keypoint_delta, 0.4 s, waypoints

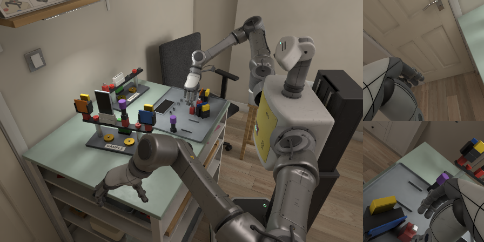R 62 784 1202, 0 100 0, -43 0 -90, 39, tips 14 23 134, 25 78 135, 7 79 135, -11 43 71. L -167 639 471, 0 100 0, 100 0 -3, 104, tips 9 10 133, 25 -112 135, 6 -113 135, -11 -113 131. Base. Camera 872, 0 61 79, 100 0 0

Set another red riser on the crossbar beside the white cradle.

R500548500500501497504501505t500500500i500501500r500500500 L500500500 B500500500
